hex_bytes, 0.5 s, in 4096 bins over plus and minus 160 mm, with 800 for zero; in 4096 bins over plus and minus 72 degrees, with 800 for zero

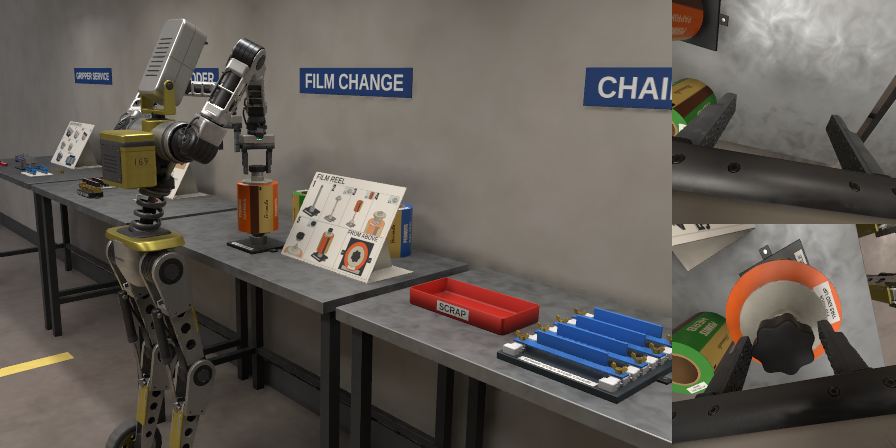R -264 322 2306, 0 100 0, -89 -1 -45, 70. L -396 272 2544, 0 100 -1, -69 0 72, 97. Base. Camera 588, 0 21 98, 100 -1 0

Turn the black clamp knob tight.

8008057FB8057FC19F5CE8008008008008008001D2800800800
